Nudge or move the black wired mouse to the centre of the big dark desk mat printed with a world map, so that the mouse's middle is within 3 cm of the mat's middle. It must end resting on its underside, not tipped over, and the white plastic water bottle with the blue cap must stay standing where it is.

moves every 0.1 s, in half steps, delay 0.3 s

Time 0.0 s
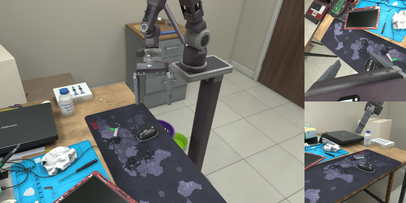C534 R508629441506588452406521526110e524514485

hold
R497506501504504502500
R494518504508510502500
R489532508513516504500
R485544513516522508500
R486550515518526509500
R491552518514526507500e468526475
R496554521511524505500e479532456
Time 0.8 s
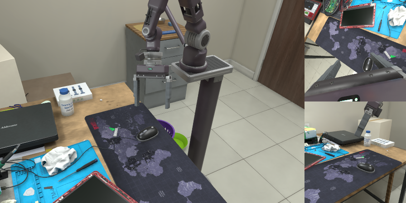C534 R507633442501591458408517535110e523515482

R495562524510526507500
R489570526506528510500
R488578532503532513500
R491582536500532513500
R493570532499528511500e517612394
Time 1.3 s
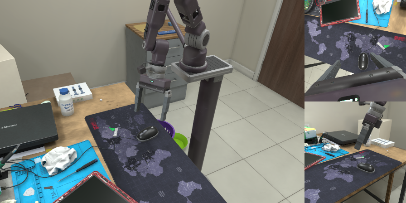C534 R505648447487594470418507556110e519522470

R496554527498520508500e531600415
R499534515500512504500e538574438
R500518509501508503500e533546461
R501506503e521522481
R502502501
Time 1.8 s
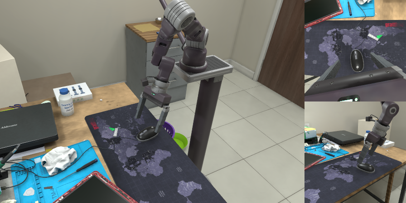C534 R503665454473593474432500573110e524547443

R500500500500500500500
R500500500
hold
R500508500500500500474
R500524500500502500500
R501538498
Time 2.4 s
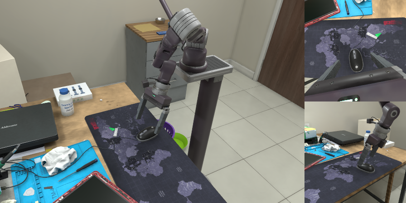C534 R503666455472593475434500575110e529553438

R501544498500504500500e512562472
R499540497e520560474
R499532497e513546482
R501522498e504530491
R500514500e500518496
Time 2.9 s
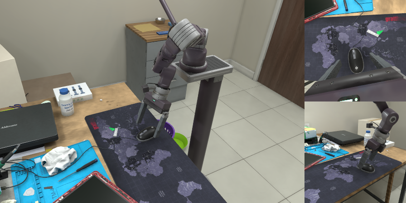C534 R503673455471593476435500576093e529562434

R500508500e499510497
R500504500e498504499
Re500502500
hold
R500500500500500500470
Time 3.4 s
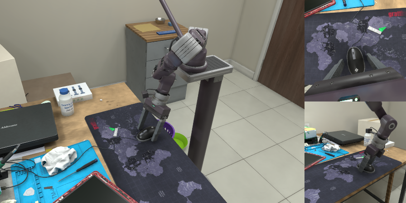C534 R503678455471593476435500576084e531569432

hold
hold
hold
hold
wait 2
R500500500500500500493
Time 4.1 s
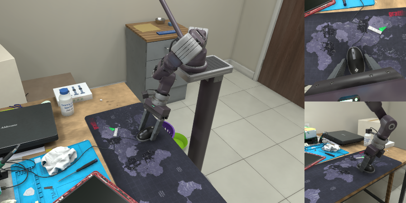C534 R503679454471593476435500576060e531570432

R500494500500500500504
R499482497
R500476491
R503476481
R504482479
R502490487
R500496496
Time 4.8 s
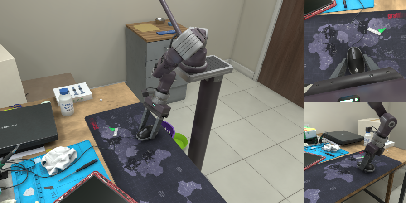C534 R503676454471593476435500576060e531566433

hold
hold
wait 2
R502494474
R505490445
R508488412
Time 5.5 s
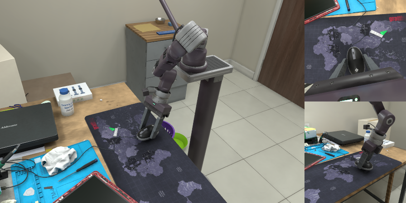C534 R503674451471593476435500576060e533561434

R512490396
R512494386
R512500387
R510512404
R507522428
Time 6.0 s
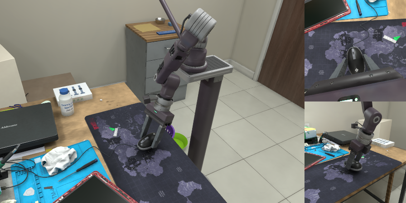C534 R505672433471593476435500576060e539552436

R504528457
R503528481498500499500
R500520496
R499512502
hold
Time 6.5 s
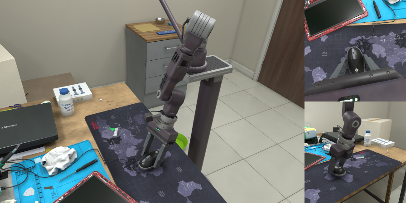C534 R507676414471593476436500576060e539553435

hold
hold
R500500500500500500528
hold
hold
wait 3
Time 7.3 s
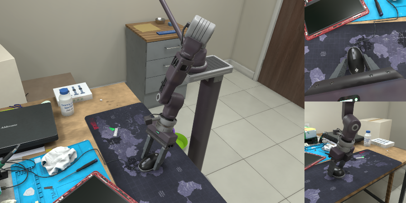C534 R507678414472593476436500577060e539556434

hold
hold
R504492502500500500522
R508474506
R513448511
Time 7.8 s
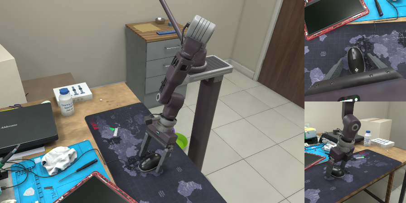C534 R507678414472593476436500577088e539556434

R517424515
R521408517
R521402517
R519412516
R513430513
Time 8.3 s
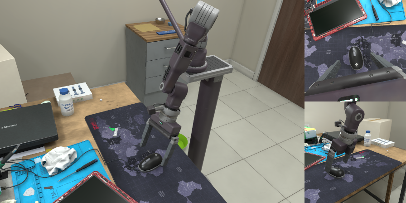C534 R510667417472593475436501576110e541547438

R509454509
R503478504
hold
hold
hold
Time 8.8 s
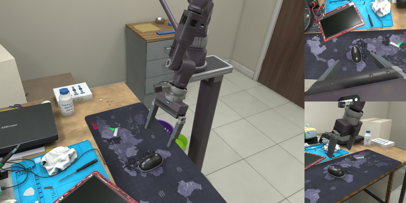C534 R514649420472593475435501576110e542529452

hold
hold
hold
hold
hold
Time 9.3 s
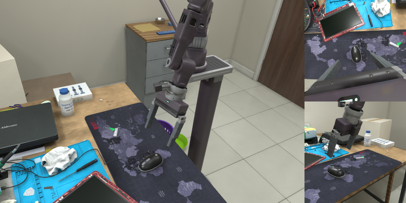C534 R513649420472593476436500576110e542528453

hold
hold
hold
hold
hold
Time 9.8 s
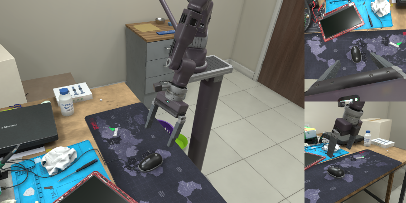C534 R513649420472593476436500576110e542528453

done
